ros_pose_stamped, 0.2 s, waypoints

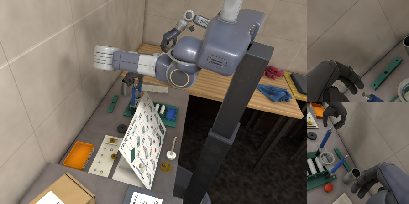R 393 -325 1157, 0 0 -100, 61 79 0, 25, tips 15 27 124, 24 67 126, 6 66 125, -10 40 66, -22 39 60. L 426 0 1045, 6 -1 -100, -99 -16 -5, 32, tips 15 -24 124, 23 -71 125, 6 -70 125, -10 -42 60, -22 -40 55. Base. Camera -123 825 1744, 34 -69 -63, -85 -52 10
right_pose: {position: {x: 0.3930, y: -0.3251, z: 1.1572}, orientation: {x: -0.322, y: -0.947, z: -0.001, w: 0.002}}
right_gripper: {position: 0.0249}
right_thumb: {thumb_x: 0.0153, thumb_y: 0.0267, thumb_z: 0.1244}
right_index: {index_x: 0.0237, index_y: 0.0670, index_z: 0.1257}
right_middle: {middle_x: 0.0059, middle_y: 0.0662, middle_z: 0.1252}
right_ring: {ring_x: -0.0098, ring_y: 0.0403, ring_z: 0.0658}
right_little: {little_x: -0.0216, little_y: 0.0393, little_z: 0.0595}
left_pose: {position: {x: 0.4256, y: 0.0002, z: 1.0448}, orientation: {x: -0.760, y: 0.649, z: -0.024, w: 0.014}}
left_gripper: {position: 0.0316}
left_thumb: {thumb_x: 0.0147, thumb_y: -0.0242, thumb_z: 0.1240}
left_index: {index_x: 0.0235, index_y: -0.0713, index_z: 0.1252}
left_middle: {middle_x: 0.0060, middle_y: -0.0702, middle_z: 0.1249}
left_ring: {ring_x: -0.0102, ring_y: -0.0415, ring_z: 0.0602}
left_little: {little_x: -0.0219, little_y: -0.0399, little_z: 0.0548}
base: {forward: 0.0000, left: 0.0000, turn_left: 0.000}

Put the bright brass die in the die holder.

right_pose: {position: {x: 0.3746, y: -0.2766, z: 1.1465}, orientation: {x: -0.275, y: -0.961, z: -0.001, w: 0.003}}
right_gripper: {position: 0.0250}
right_thumb: {thumb_x: 0.0152, thumb_y: 0.0267, thumb_z: 0.1245}
right_index: {index_x: 0.0237, index_y: 0.0678, index_z: 0.1257}
right_middle: {middle_x: 0.0060, middle_y: 0.0662, middle_z: 0.1253}
right_ring: {ring_x: -0.0099, ring_y: 0.0404, ring_z: 0.0658}
right_little: {little_x: -0.0214, little_y: 0.0393, little_z: 0.0596}
left_pose: {position: {x: 0.4264, y: 0.0409, z: 1.0664}, orientation: {x: -0.783, y: 0.621, z: -0.018, w: 0.014}}
left_gripper: {position: 0.0320}
left_thumb: {thumb_x: 0.0153, thumb_y: -0.0236, thumb_z: 0.1245}
left_index: {index_x: 0.0235, index_y: -0.0709, index_z: 0.1256}
left_middle: {middle_x: 0.0059, middle_y: -0.0702, middle_z: 0.1249}
left_ring: {ring_x: -0.0102, ring_y: -0.0404, ring_z: 0.0655}
left_little: {little_x: -0.0208, little_y: -0.0392, little_z: 0.0589}
base: {forward: -0.0001, left: -0.0002, turn_left: 0.000}
